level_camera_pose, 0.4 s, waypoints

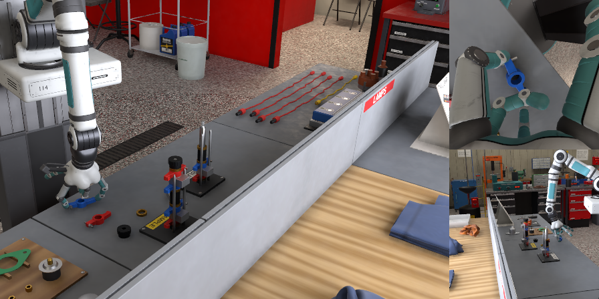R -386 821 1301, -19 93 30, 65 -11 75, 125, tips 0 -49 147, 108 -35 132, 67 92 132, -29 40 149, 20 6 93. Camera 1670, 2 44 90, 100 -5 0
R404705575481593530565489575125t500500500i500500500m500500500r500500500l500500500

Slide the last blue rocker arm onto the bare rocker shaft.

R408690576485596522579498561110t500516496r507480495
